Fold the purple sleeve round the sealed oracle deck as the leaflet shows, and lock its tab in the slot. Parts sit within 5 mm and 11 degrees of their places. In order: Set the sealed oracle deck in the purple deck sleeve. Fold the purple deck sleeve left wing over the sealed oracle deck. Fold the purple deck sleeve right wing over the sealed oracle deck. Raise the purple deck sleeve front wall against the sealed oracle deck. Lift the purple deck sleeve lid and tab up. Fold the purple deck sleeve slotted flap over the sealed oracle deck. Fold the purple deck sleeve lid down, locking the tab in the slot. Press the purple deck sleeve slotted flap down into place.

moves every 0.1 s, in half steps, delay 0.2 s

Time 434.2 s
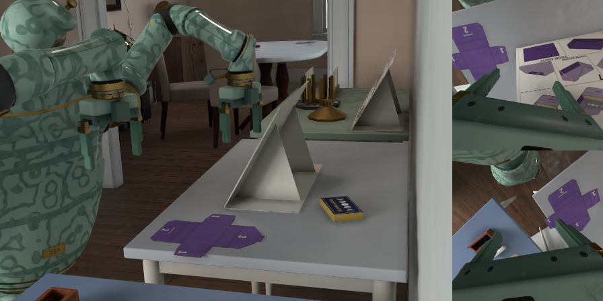C515 R439580541500600500565501576110e406531477 L506586613501600500566499575110e460514665

hold
R498494502e495486503 L498492502e496490497
R498478502e484460509 L498478502e493470494
R496462501498500498500e475440513 L498462502498500498500e491452494
R495450503e472432515 L495452503e491446496
R498448502e474434515 L497448504e493448496
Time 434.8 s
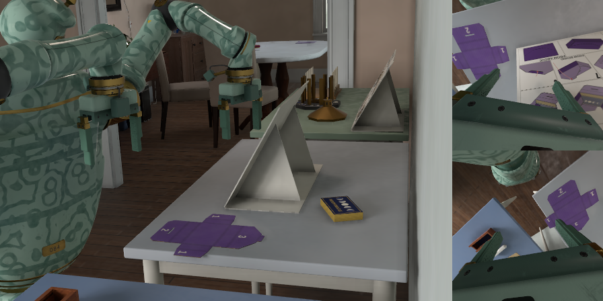C515 R439576541500600499565501576110e404527478 L506583613501600500566499575110e459511665

R500454500e479444512 L500454500e498454498
R500460498e483452511 L500460498e502456498
R500460500e483452511 L500460500e502456498
R500462500e483452511 L500462500500500500500e504460499
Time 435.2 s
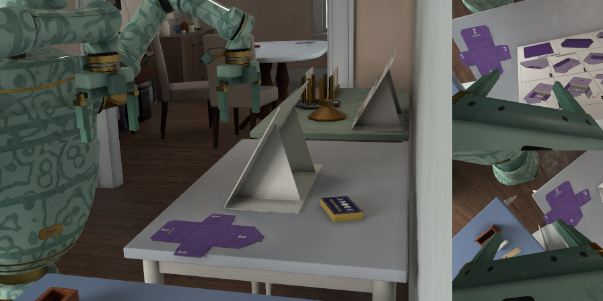C515 R439565542500600499565501576110e398512482 L506572613501600500566499575110e458499664

R500472498502500500500e488460508 L500474498e511464498
R502488498e493476505 Le509478498
L500498498500500500500
hold
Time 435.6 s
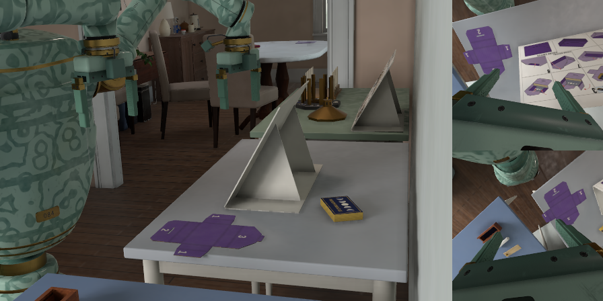C515 R439559542500600499565500576110e395502484 L506566613501600500566499575110e459490663

L500496500500500500500
R498498500
hold
B501502505
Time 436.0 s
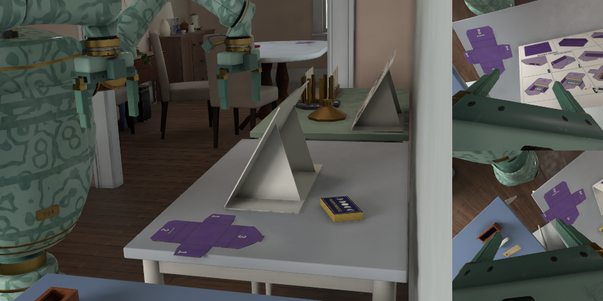C515 R440559541500600500565500576110e395501484 L506566612501600500566499575110e459489663

B502507513
B503513523
B504518533
B505522542
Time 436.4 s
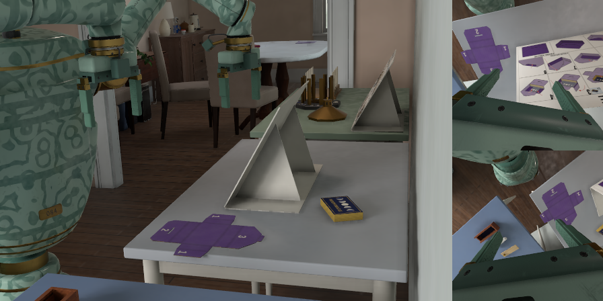C515 R442559544500600500563500578110e398501485 L507565617501600501564499577110e459489666

B506527550
B506531558
B507534564
B508538570
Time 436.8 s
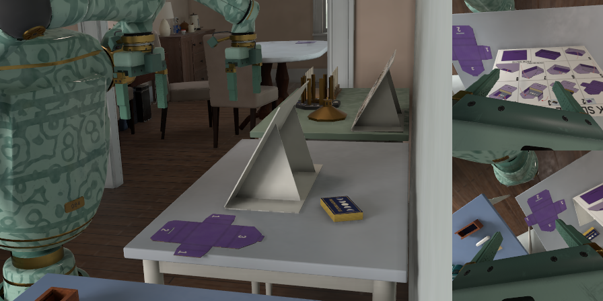C515 R454559559500600500553500585110e418501496 L510565639501600501554499584110e456489683

B508540574
B508541576
B507542577
B508542578
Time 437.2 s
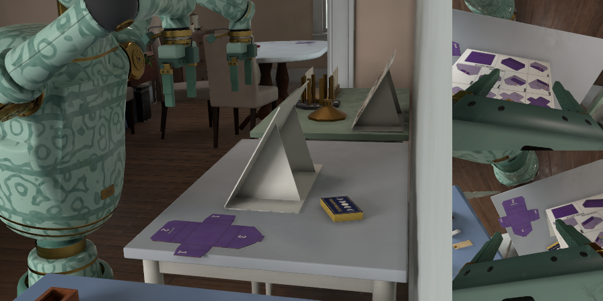C515 R473559594500600500531500595110e449501520 L508566685501600501532499595110e447489711

B508541577
B507540574
B507538570
B507534564
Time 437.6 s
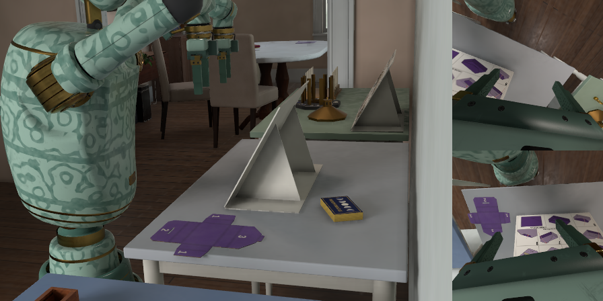C515 R481559627500600500510500599110e477501554 L496566724500600501512499599110e429489739

R498498498500500500500 B507532559
B506528551
B505523544
B504518534
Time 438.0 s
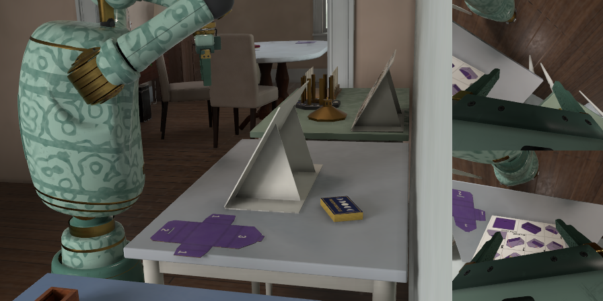C515 R483559663500600500488500599110e493501588 L476566761500600501490499599110e409489759

B503513525
B502508515
hold
hold
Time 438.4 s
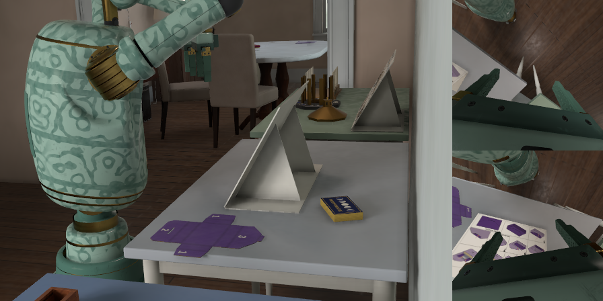C515 R481559678500600499479501598110e499501607 L465566774500600501481500598110e396489768

hold
hold
hold
Le497508505
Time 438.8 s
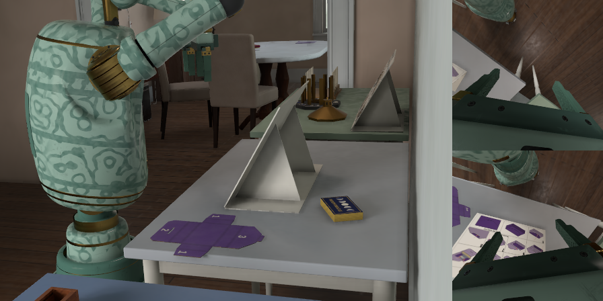C515 R481559679500600500478500598110e499501609 L464566775500600501480499598110e395489769

Le489532524
Le484554539
L498500500e487564544
Le491570543
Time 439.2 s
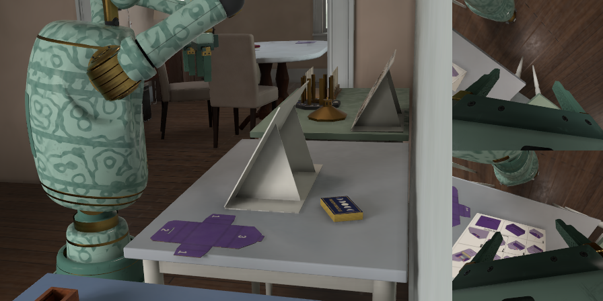C515 R481559679500600500478500598110e499501609 L464566775500600501480499598110e394492771

Le496570538
R507494495500502500490 L499506504500504500460e499568533
R528478485500510500500 L496522518500512498460e495564525
R551464470500518500500 L496542528500522498460e494562521
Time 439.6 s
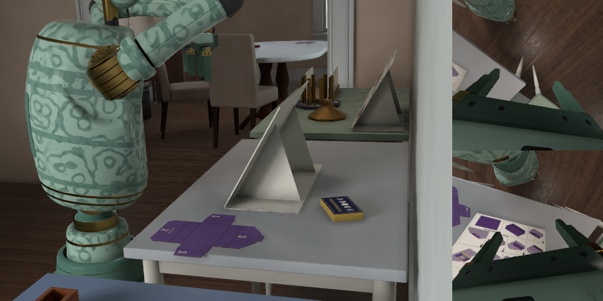C515 R481559679500600500478500598110e499501609 L464566775501600501480499598110e392507780

R572460450500526500500 L503562525500532498460
R587462434500532500500 L511578515501538496460
R591472425500532500500 L520582494501540494461
R590480421498532500500 L526580473501542494500
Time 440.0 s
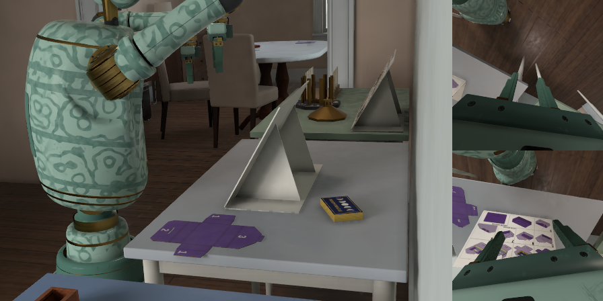C515 R494551671500600500494500600100e499499600 L465577781503600500499500600028e391522785

R590488419498532500500 L531572458499540496500
R591496417498532500500 L535566448499540496500
R589504414498534500500 L537560440499540494500
R585508414498534498500 L536552434497540493500
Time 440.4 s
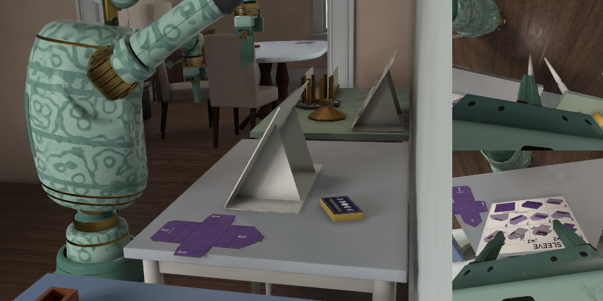C515 R514548654499600500519500598100e499499584 L471594774506600498530500595000e396535789

R583514413500532498500 L537546432497540495500
R586522412500532498500 L537546428499540496500
R583532413498532500500 L538542426497540495500e555572483
R579540414498532500500 L536536426497540495500e555558481
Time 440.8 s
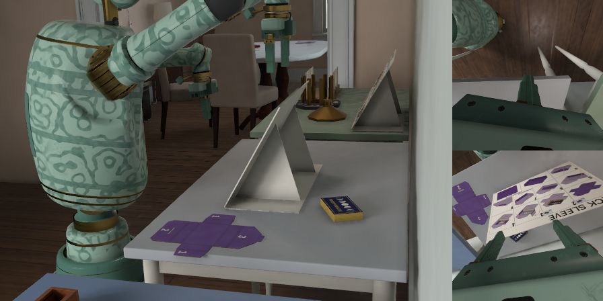C515 R534550635499600501543500590100e498502572 L480606760508600494558500581000e406554789

R575548415498534498500 L535534421497540495500
R571560417498534498500 L535532419496540497500
R565570422498532500500 L535526419495538497500
R560580427498532500500 L536524418495538497500
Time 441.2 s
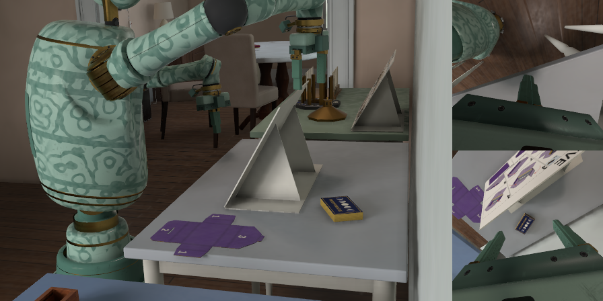C515 R551559616499600501564500576100e499509565 L488615743508599490580500559000e419569784

R551590433498534498500 L534520417495540497500
R541600441498534498500 L532516417495540497500e560542449
R528608453498532498500 L532510417496540497500e560538445
R516614462500532498500 L530506414496540497500
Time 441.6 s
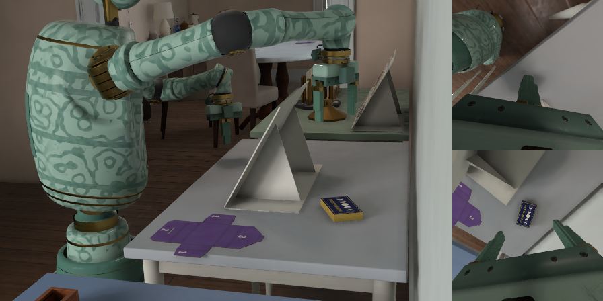C515 R563578601499600500582501558100e502519562 L496620725505598483595500532000e433580775

R506618473500532498500 L529498412494538499500
R498618481498534498500 L526492415494538499500
R491604492500534498500 L521486427494540499500
R488584500500530498500 L514482442494538499500e544500456
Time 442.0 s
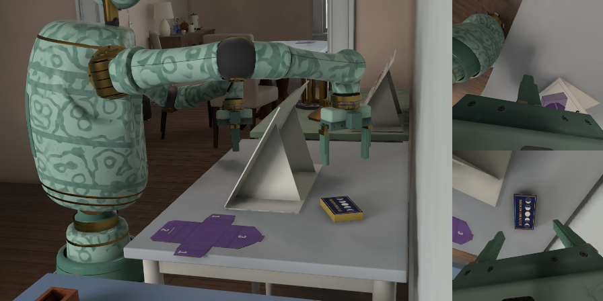C515 R566600593499600500592501539100e504532559 L502621708501598480600500506000e447586763

R489562504500524498500 L509482457496532499500e532498466
R491542504500518500500 L504486472498522500500e523496478
R494520501500510500500 L501492486498510500500
hold
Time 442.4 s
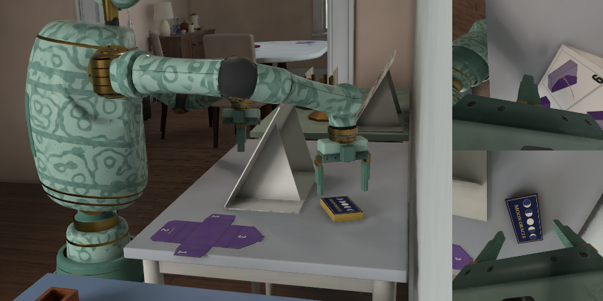C515 R564620593500600500599500515100e504542558 L506618694494597477597500475000e457586753

hold
R500498502 L498500502500500500500
R500504502
R500518502
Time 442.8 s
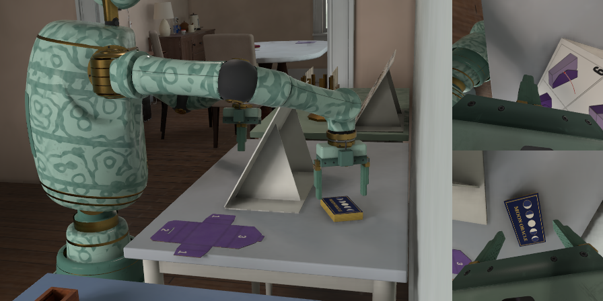C515 R564622593500600500599500513100e504544558 L506617693494597477596500473000e459586752

R498528500500500500494
R498534500
R498532500500500500492 L500498500
R500522500
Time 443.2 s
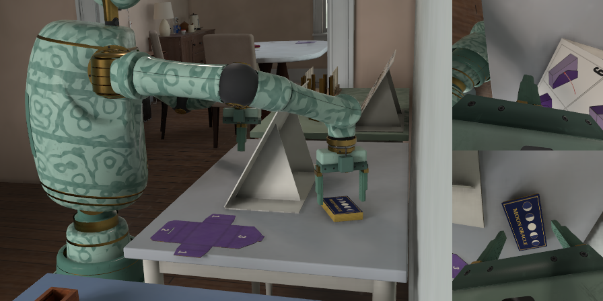C515 R564627593499600500599500513094e504546559 L506617693494597477596500473000e459586752

R500512500
hold
hold
R498500500500500498474
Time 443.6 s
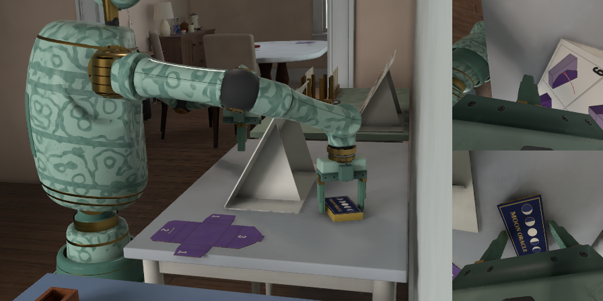C515 R564631593499600500599501513086e504549561 L506617693494597477596500473000e459586752

hold
hold
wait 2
R504490482
R507478458
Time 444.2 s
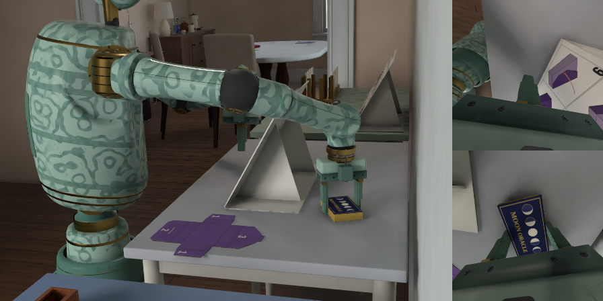C515 R564631593500600500599500513069e504549560 L506617693494597477596500473000e459586752

R493464435500504500500
R472458419500506500500
R446464417500510500500
R423472427500512502500
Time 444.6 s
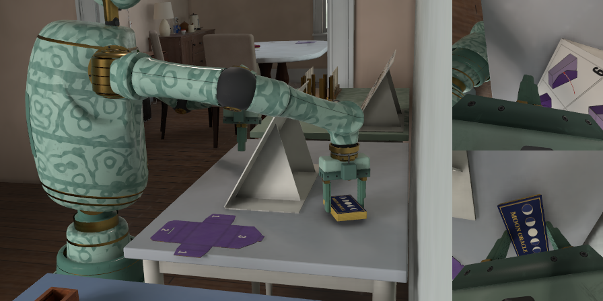C515 R564627585500600500599500511069e502547555 L507617693494597477596500473000e459586752

R410480440500514502500
R404486449500514502500
R399490456500514502500
R396492462500514502500
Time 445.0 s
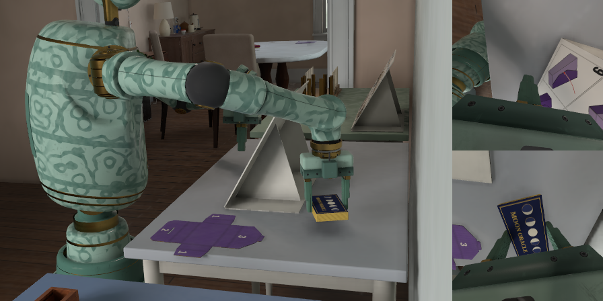C515 R552621569501600500600499504069e487542536 L506617693494597477596500473000e459586752

R392496469500514502500
R390500477502514502500
R389502485502514502500
R389504493500514500500
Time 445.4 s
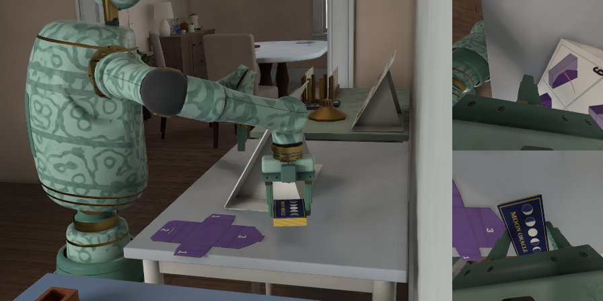C515 R529620560501600500600499493069e467542523 L506617693494597477596500473000e459586752

R391508504500514500500e408510483
R390512516500514502500e417512489
R406514527500514502500e438508493
R425514535500514502500e466504497
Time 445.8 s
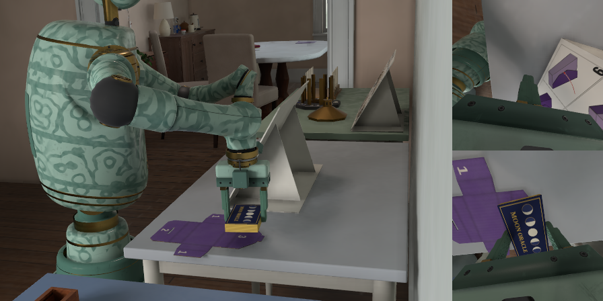C515 R502621557501600500598499481069e445545516 L506617693494597477596500473000e459586752

R446512536500512502500
R467510532502510500500
R483504521502506500500
hold
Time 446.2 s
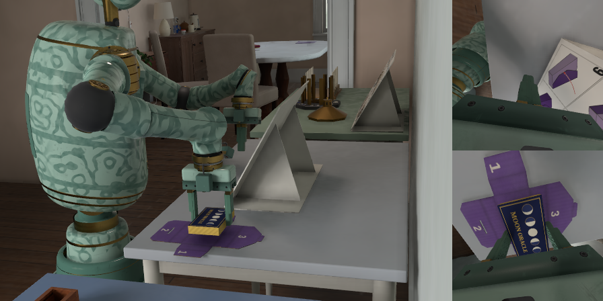C515 R485624564500600499596500471069e437546515 L506617693494597477596500473000e459586752

R498500502
hold
R500498500
hold
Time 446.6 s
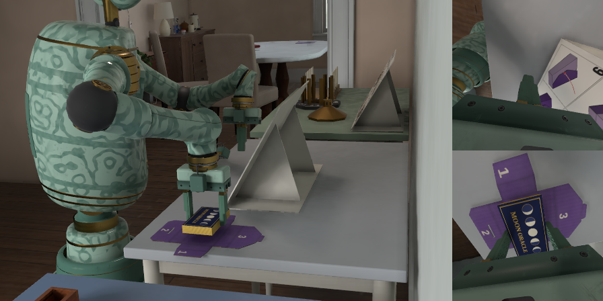C515 R483625567500600500595500469069e438546515 L506617693494597477596500473000e459586752

R502498502
R503498505 B499499500
R503498505 B498498500
R503498505 B497497500
R505498507 B496497500
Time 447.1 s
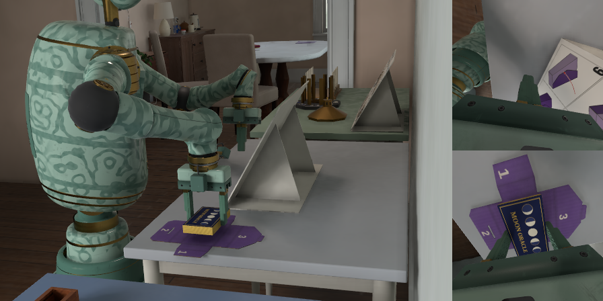C515 R483625567500600500595500469069e438546515 L506617693494597477596500473000e459586752

R506500509 B496497500
R508498512 B496496499
R508498512 B495495499
R510498512 B494495500
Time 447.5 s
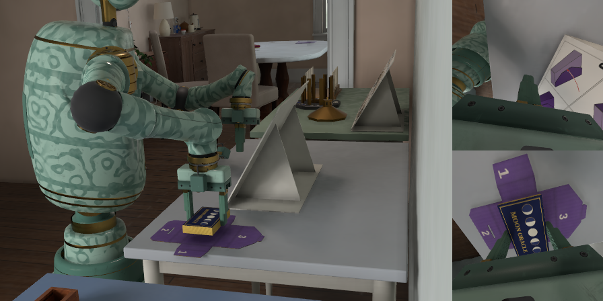C515 R483625567500600500595500469069e440546514 L505617691494597477596500473000e458586750

R509498514 B494494500
R510498519 B493494499
R513500517 B493494499
R512498519 B492493499
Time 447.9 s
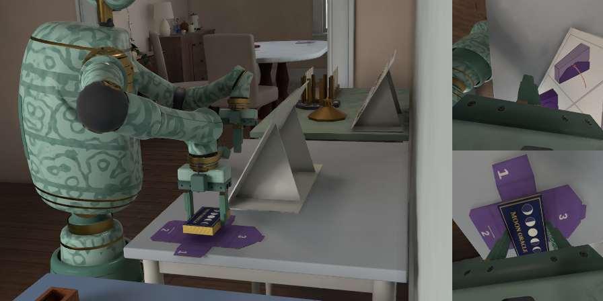C515 R483625567500600500595500469069e443546511 L503617688494597477596500473000e456586747

R512496519 B492492499
R514498519 B491492499
R516498522500498500500 B491492499
R515498524 B491491499
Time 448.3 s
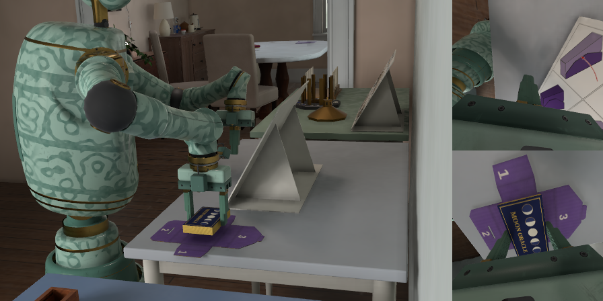C515 R483625567500600500595500468069e447545509 L501617685493597477596500472000e453586743

R517498524 B490491499
R515498524 B489490499
R515498526 B489490499
R519498524 B489490499
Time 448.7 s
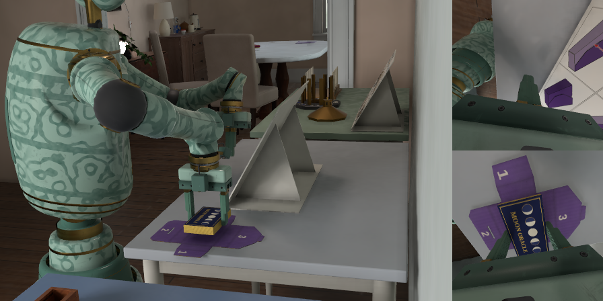C515 R484625567500600500595500469069e452545507 L498617679493597477596500472000e450586739

R521498527e539490518 B489490499
R519498528 B489489499
R519498528500498498500 B488489499
R519500526 B487489499
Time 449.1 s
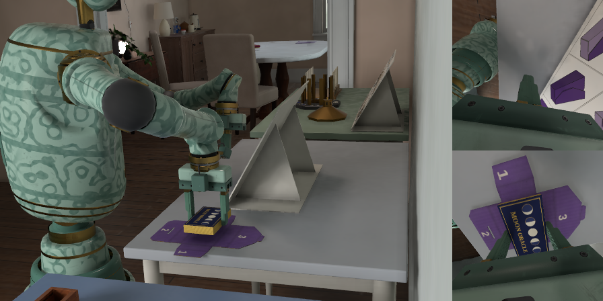C515 R484625567499600500595500468069e456544505 L494617673493597477596500472000e447586733

R519498528 B488489499
R521496529 B488489499
R523498529 B488489498
R521498529 B487488498
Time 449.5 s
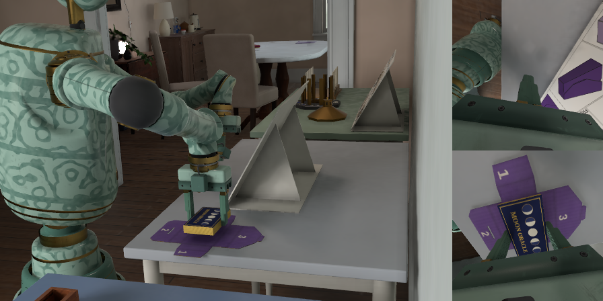C515 R483625567500600500595500469069e460543504 L489617667493597477596500471000e443586727

R521498529 B487488499
R519498528 B488489499
R520498531 B488489499
R520496531500498500500 B487488499
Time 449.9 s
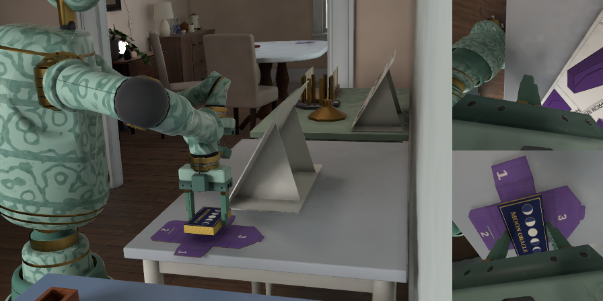C515 R484625567500600500595500468069e462543503 L485617660493597477596500471000e439585720

R521496529 B487488499
R519498526 B488489499
R521498529 B488489498
R521498529 B488489498
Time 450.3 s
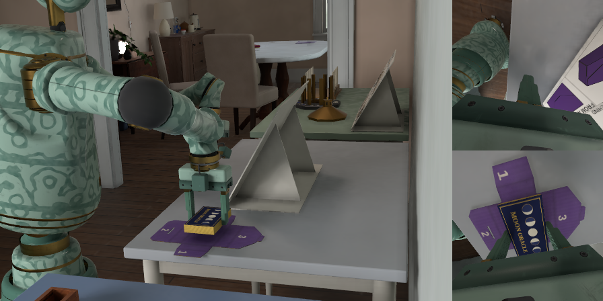C515 R484625567500600500595500469069e463543503 L481617655493597477596500471000e434585714

R517498526 B489490499
R517498526 B489490499
R519498526 B489490499
R519498524 B489490499
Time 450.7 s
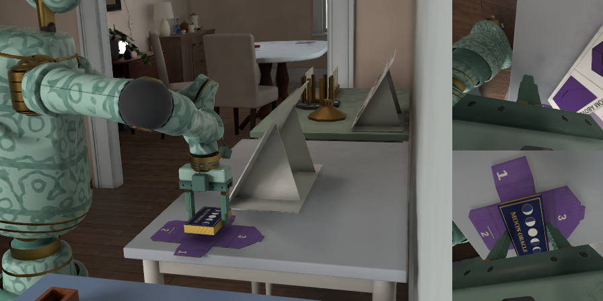C515 R484625567500600500595500469069e464544503 L477617648493597477595500470000e431585708

R517498524e517494526 B489490499
R515498524 B490490499
R515496524500498500500 B490491499
R514498521 B490492499
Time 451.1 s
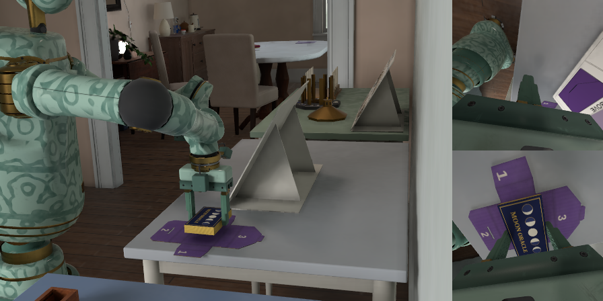C515 R484625567500600500595500468069e463544503 L473617642493597477595500470000e427585702

R512498519 B491492499
R514498519 B492492499
R514498519 B492492499
R511498517 B492493499
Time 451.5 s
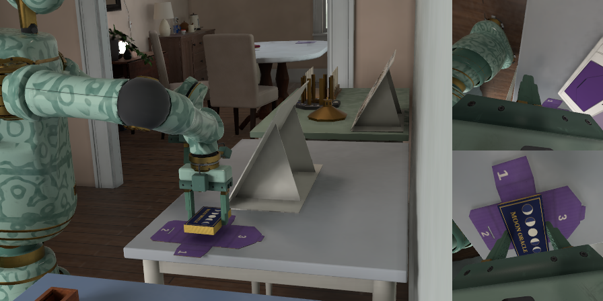C515 R483625567500600500595500469069e462544503 L469617637493597477595500470000e424585698

R511496517 B493494500
R509496516 B494494500
R509498514 B494495499
R508500512 B495495499
